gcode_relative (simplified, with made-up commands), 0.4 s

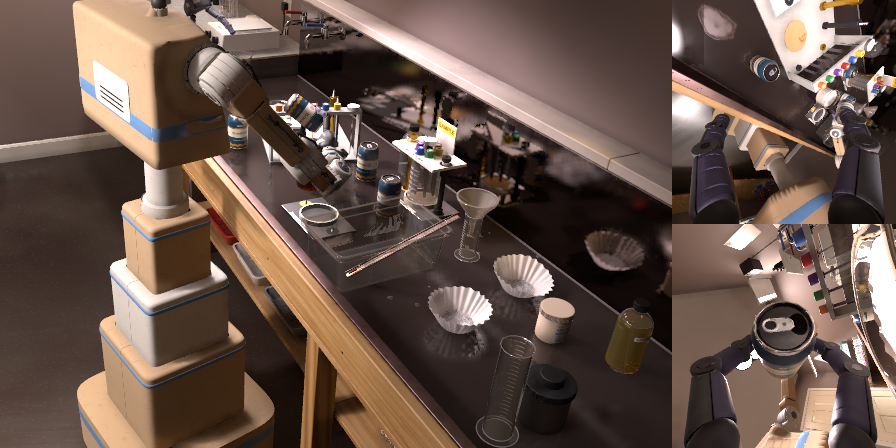R 482 -10 221, 29 90 32, -36 41 -84, 56, tips 0 -38 146, 0 35 146. L 408 423 354, 17 -50 -85, 54 -67 50, 126, tips 0 74 146, 0 -74 147. Base. Camera -797 -1605 1059, 57 65 -50, 77 -63 7

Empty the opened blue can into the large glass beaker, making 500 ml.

T1 G91 G1 X-1.6 Y2.5 Z-0.2 A-3.3 B-3.1 C0.1 S42.0
